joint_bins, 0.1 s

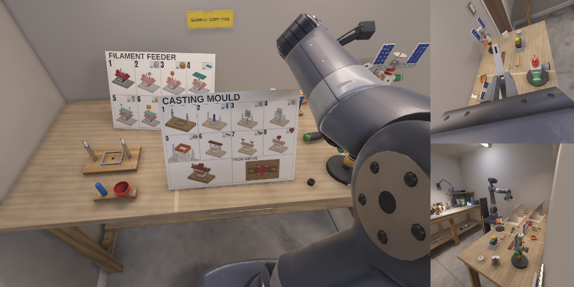R joints 7 5 88 127 -61 86, 475 -207 1237, 37 -75 -55, -93 -32 -20, 15. Torso joints 484. Base. Head -5 47. Camera 20 146 1510, 68 -6 -73, -9 -100 0

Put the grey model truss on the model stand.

137 134 127 134 122 125 1 128 128 128 128 128 128
